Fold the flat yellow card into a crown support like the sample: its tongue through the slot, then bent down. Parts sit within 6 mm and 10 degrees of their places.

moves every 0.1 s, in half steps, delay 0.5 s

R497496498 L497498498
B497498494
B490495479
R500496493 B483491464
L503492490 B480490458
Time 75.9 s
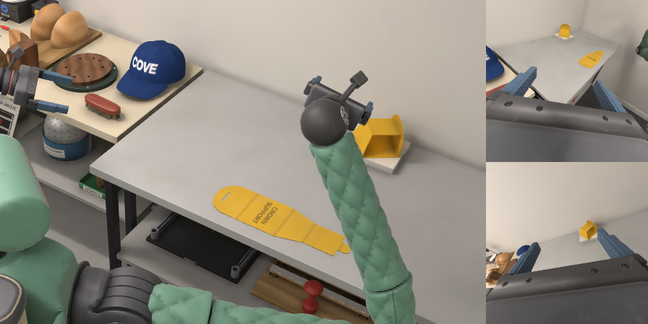C538 R566702566532528590589523461110e594790464 L406757630596528511509506401110e280838594

B484491467
B492495482
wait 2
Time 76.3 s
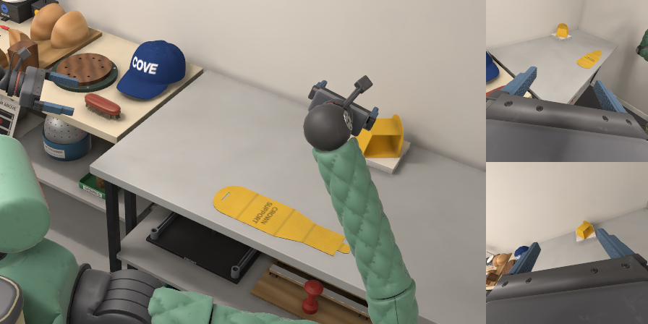C538 R570702558536528589588522458110e595790457 L413757628596527507505506400110e283837595

hold
hold
hold
hold
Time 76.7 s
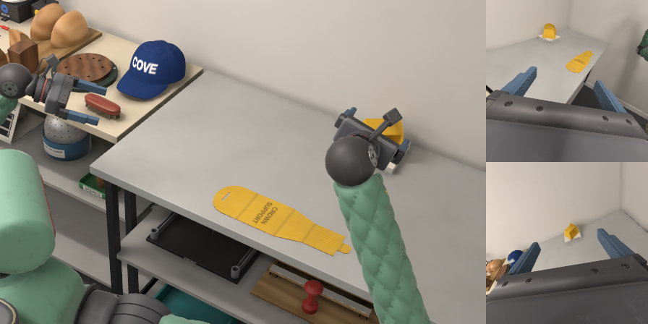C538 R580702537542528586584523452110e596790433 L428756619596528500498507400110e298838598

hold
hold
hold
hold
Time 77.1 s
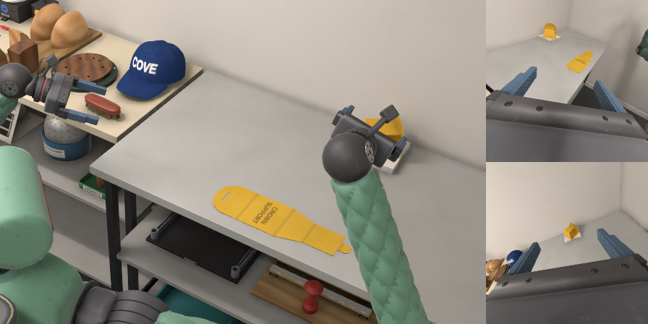C538 R580702538542528586584523451110e596790433 L428757620596528500498506400110e298837599

hold
R497494501503500499500
R500488504505502499500
R504484509507502500500
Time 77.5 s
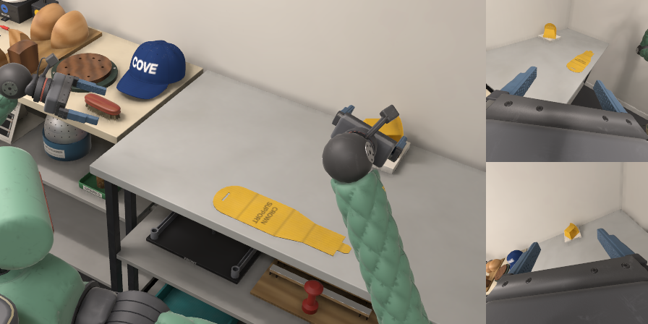C538 R579702539542528586584523451110e596790433 L428757620596528500498506400110e298838598

R506480513512502500500
R510474518517502498500
R513470522520502498500
R514464524523502497500
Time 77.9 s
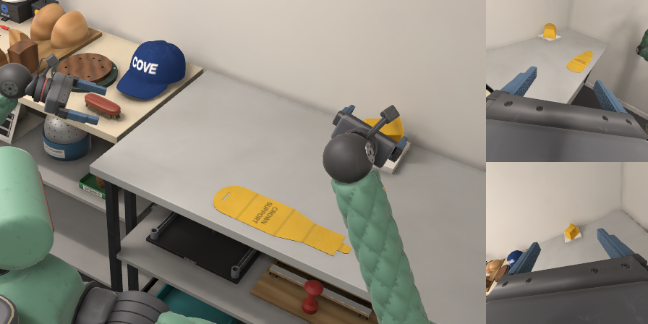C538 R580702539542527587584523452110e596790433 L428757620596528500498506400110e298837598

R514460524525504496500
R514456527526502495500e500494493
R513452529529500494500e500494493
R512450528531500490500e499494497
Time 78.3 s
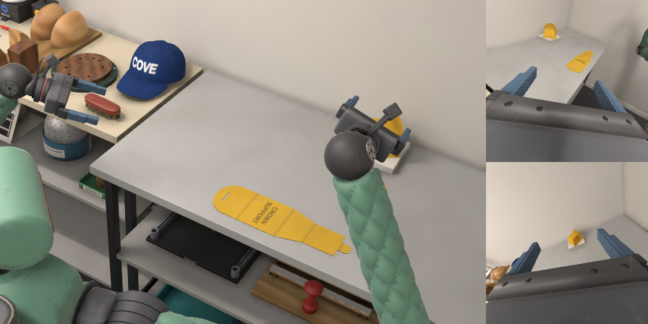C538 R581699542544520588584527452110e596790433 L428757620596528500498506400110e298837598

R509448528534498490500e500498500
R506448529533496487500e499492497
R502448529534494485500
R494450529533492483500
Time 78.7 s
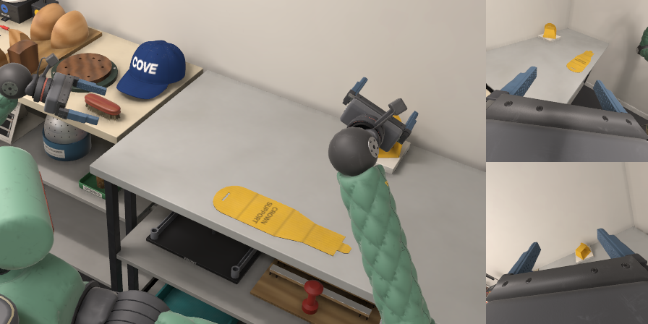C538 R586690548545502589584533456110e596789433 L428757620596528500498506400110e298837598

R485452529531488479500
R477458531530486476500e500490496
R470466531530482473500
R461476530523478472500
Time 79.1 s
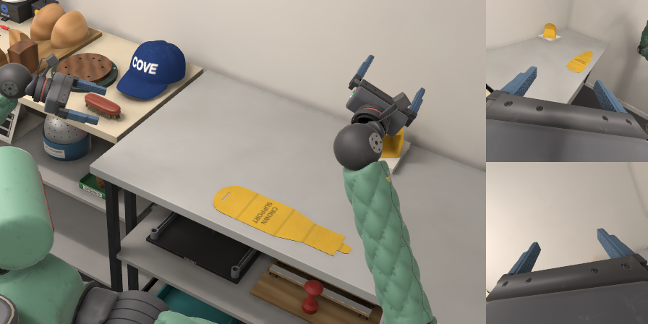C538 R588680555543479588587536466110e596788432 L428757620596528500498506400110e298837598

R454488531518476469500e501496498
R446500533515474467500e500488500
R441516537510470467500e501492498
R435530539504468465500e502492501
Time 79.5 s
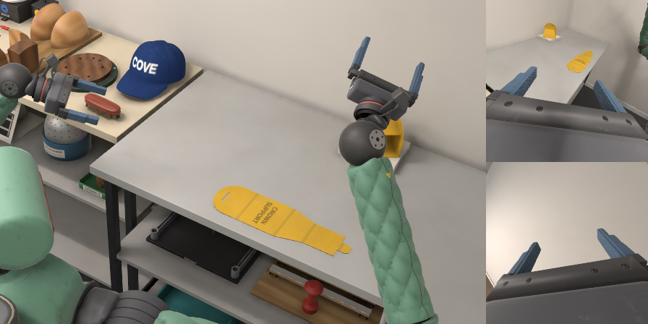C538 R585672561531454583594528481110e596787432 L428757620596528500498506400110e298837598

R432546537497468461500e501490503
R432562537493468461500e501488503
R434576533486468464500e501492503
R437594532479468464500e501496505
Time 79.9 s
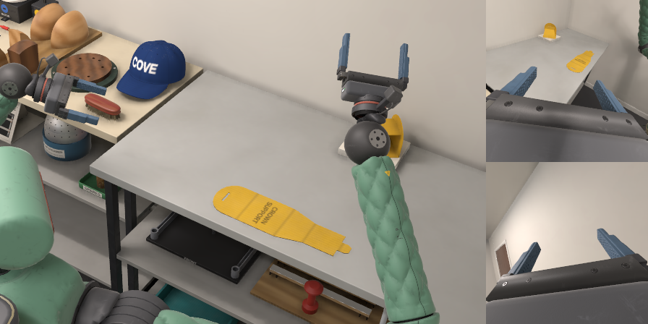C538 R576671569505440580600509500110e596785432 L428757620596528500498506400110e298837598

R442608531473468463500
R450620529468468463500
R459628522466472464500
R468632516462474466500
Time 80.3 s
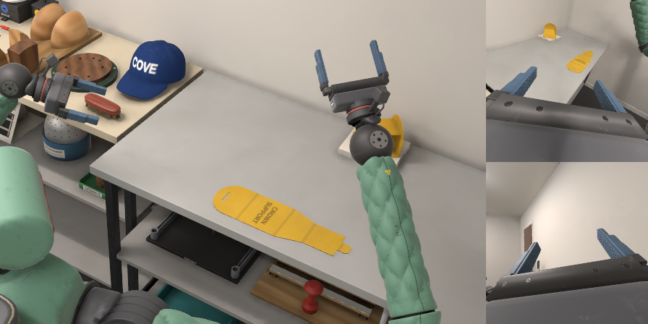C538 R564680576476443579597486520110e596783432 L428757620596528500498506400110e298837599

R476634509459478467500
R485638505457480467500
R495638497457482470500
R502632492456486472500
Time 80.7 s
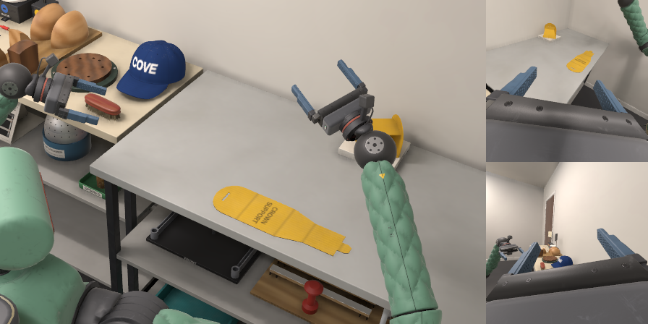C538 R552706584443471577582468548110e596783432 L428757620596528500498506400110e298838599

R508622486457488475500
R513614482457490475500
R519606476460492477500
R521594475464496479500
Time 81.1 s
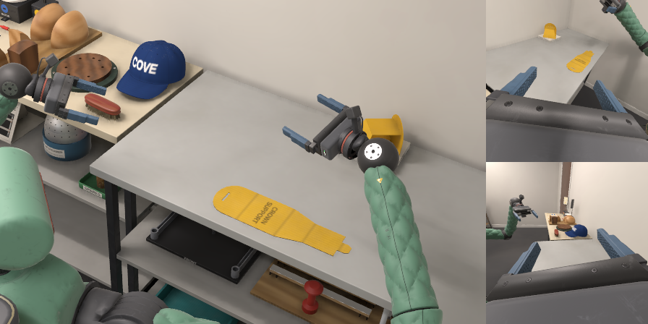C538 R549734586429506570565468568110e596782432 L428757620596528500498506400110e298838599

R521584475467496481500
R521572475469498482500
R520560477471498485500
R518550478475500488500
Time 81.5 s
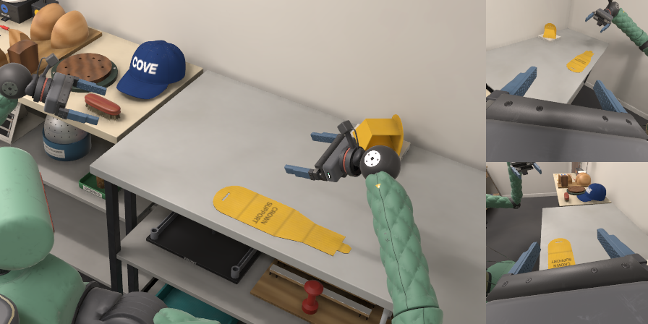C538 R551760583428538558554480581110e597781433 L428757620596528500498506400110e298838599

R514536480481500489500
R511526486486500492500
R506516490491500495500
R501506494
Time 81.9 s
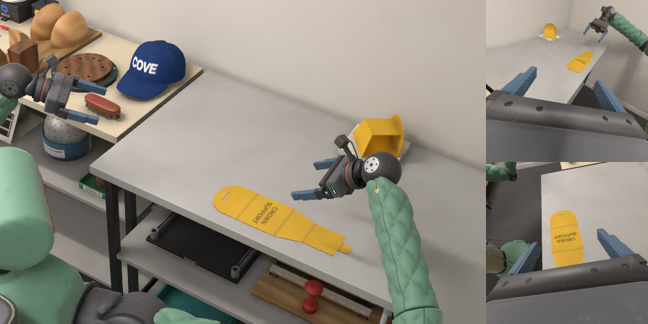C538 R556777579433559545551492586110e597781433 L428757620596528500498506400110e298838599

R500500496499500497500
hold
hold
hold
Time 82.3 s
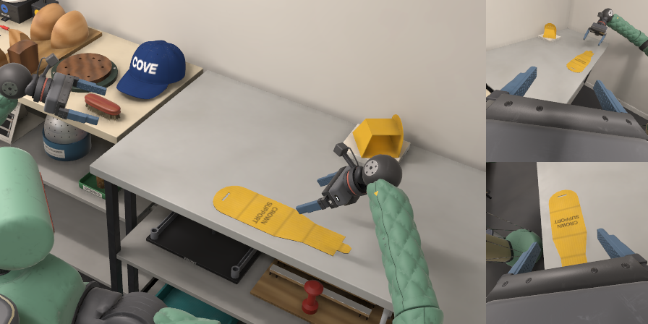C538 R559785575437568537550500586110e597781433 L428757620596528500498506400110e298838599

R497496498
R497494498
R495492497
hold
hold
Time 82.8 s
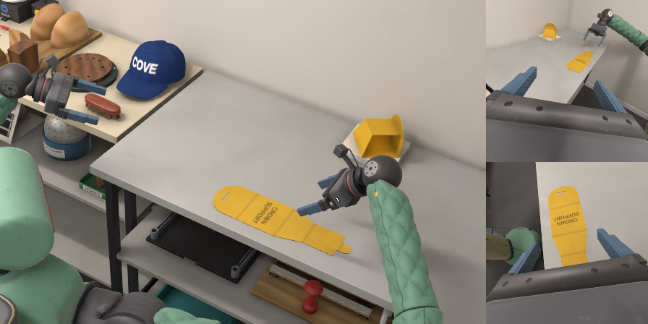C538 R560786575438570536550500586110e597781433 L428757620596528500498506400110e298838599

R497496498
hold
R497496498500500500477 L498498499500500500460
R497498498 L505502499500498500460
R494500499 L515506497499496502460
R493502500 L532512498498494503460
R489504503 L545518499499492506460
R485506505 L563526500497488510460
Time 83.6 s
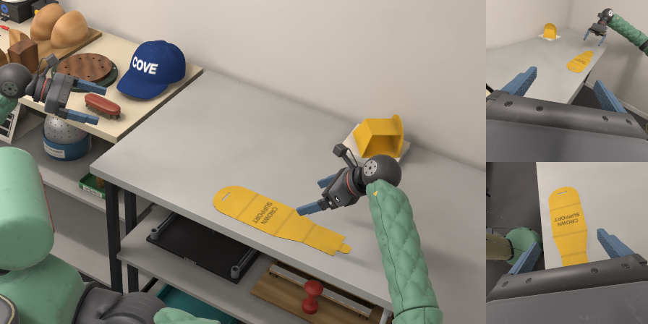C538 R559785575438570536550500586110e597781433 L428757620596528500498506400110e298838599

R483508506 L577532499496486511460
R482510508 L589538499495484513473
R482512508 L593540499495484513500
R482510508 L593542499495482513500e585496522
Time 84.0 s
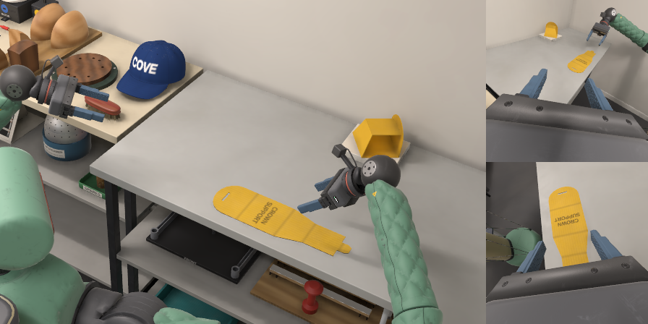C538 R559786575438569536550500586087e597781433 L432758620596529502500505400066e300837600

R482510508 L594540498496482514500e593498520
R480510507 L594542498496482514500e592496517
R480512507 L594542498495482513500
R480514507 L591544500495482513500
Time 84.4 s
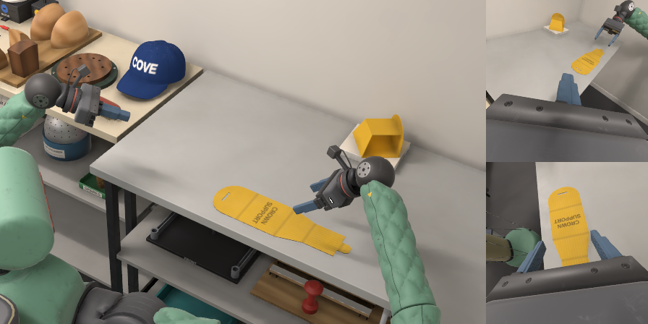C538 R556788577438570536550500586087e597779434 L447765620593536509509503400000e310835604

R481514509 L590548497495482513500
R482514508500498500500 L587552498496482511500
R482516508 L584556499496482511500
R483518506 L580560498496484514500
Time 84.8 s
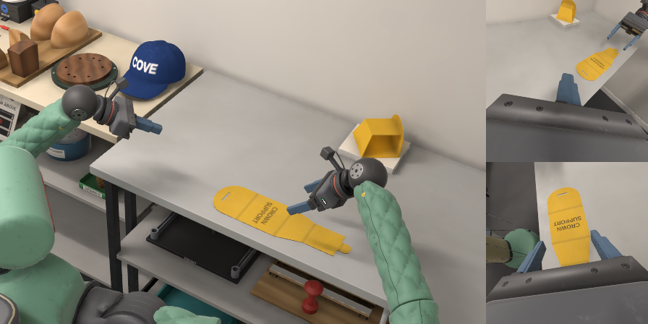C538 R553791579438570536550500586087e597777435 L467774621587546519521501402000e327833609

R484518504 L571556498497484512500
R486514504 L562550497497486510500
R486512504 L550542497496488507500
R489506503 L533528499497492505500
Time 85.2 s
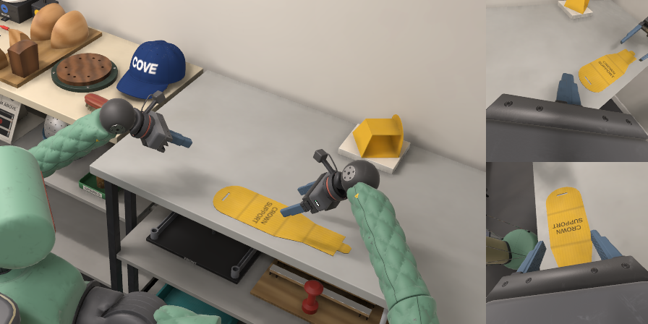C538 R549795581438570536550500587087e597774436 L486785621580554527533499406000e344832611

R493504500 L520516498500496504500
L508506498501498503500
R497498498 L503500499
L500498500
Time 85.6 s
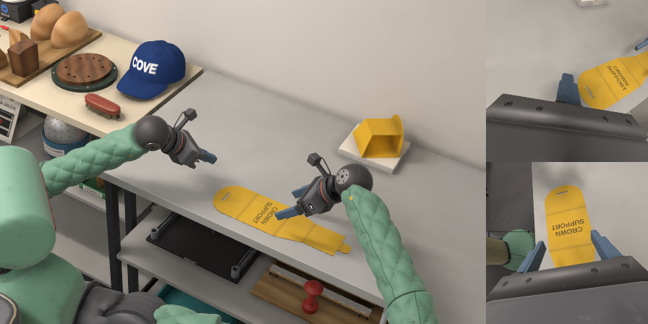C538 R547799582438570536550500587087e598773438 L502797621571561534543500410000e359833610

hold
hold
hold
hold
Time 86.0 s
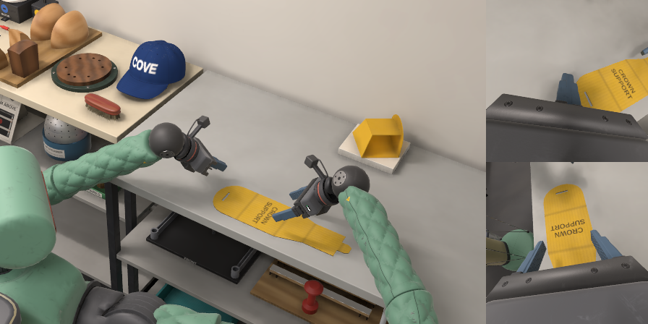C538 R545801583438570536550500587087e598772438 L507802621568564536546500411000e364833609

hold
L497492498
L495492497
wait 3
R496504500
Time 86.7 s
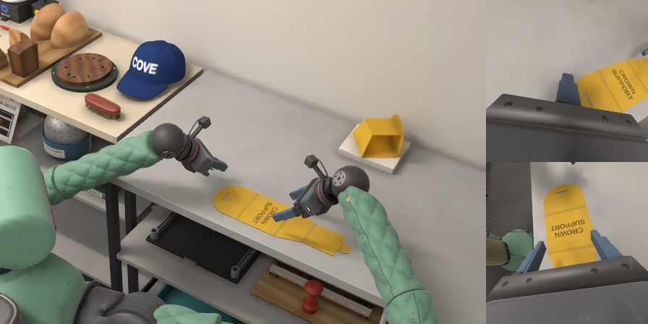C538 R545801583438569536550500587087e598772438 L508802621568564536547500412000e364833609

R495514501499500497500 L499498497
R492528502496502495500 L500504496
R491536504497502494500 L502514492498500499500
R492534502 L504528489
R493528500498500496500 L505536487
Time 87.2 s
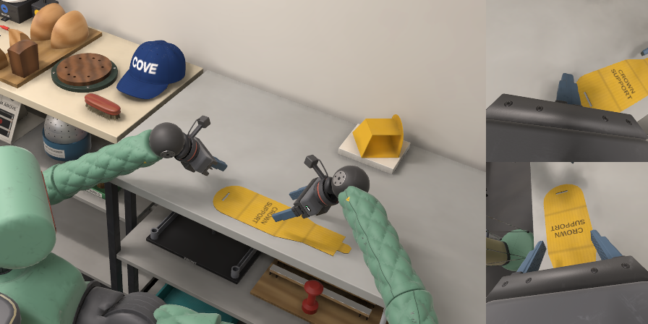C538 R545801583438569536550500587087e598772438 L507801621568564536547500412000e364833609

R494516499 L505534487
R494508499499500497500 L503526490
R497506498 L502516492
R498504499 L500508493
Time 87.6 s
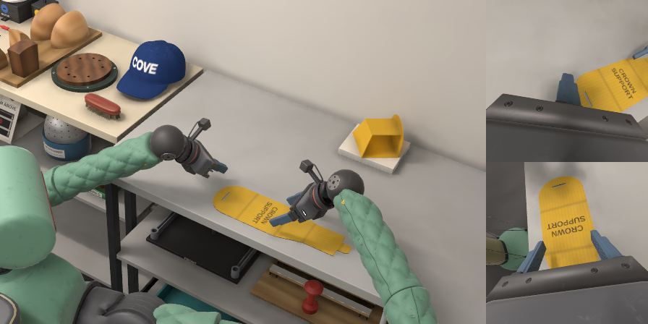C538 R544807584440572535550500586087e598770440 L508804620568564536547500412000e364834609

R498504499 L501502491
L503500490
L503500490
L503500490
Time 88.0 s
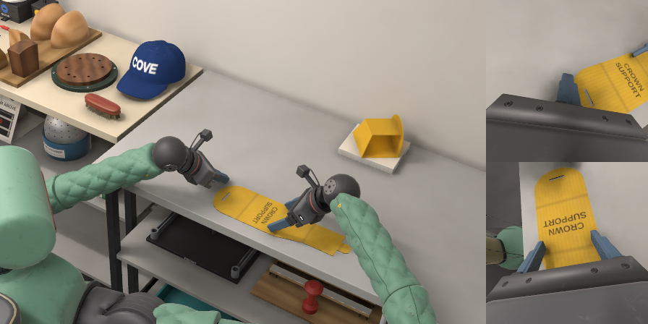C538 R543811584441573534550500586087e598769441 L510811618568564536547500412000e364838607

L502496492
L504490493
L503484495
L503476495
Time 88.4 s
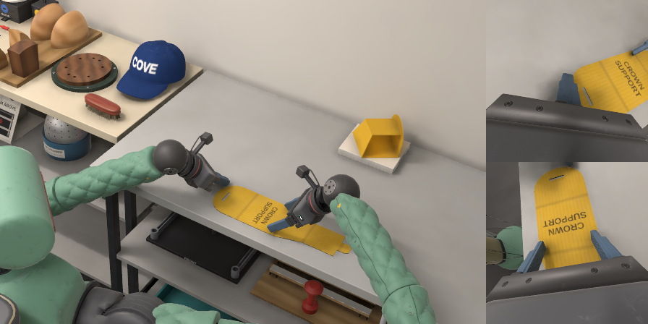C538 R543811584441573534550500586087e598769441 L510811617568564536547500412000e364839606

L502470497
R497504498 L502464497
L506458494
L512456491
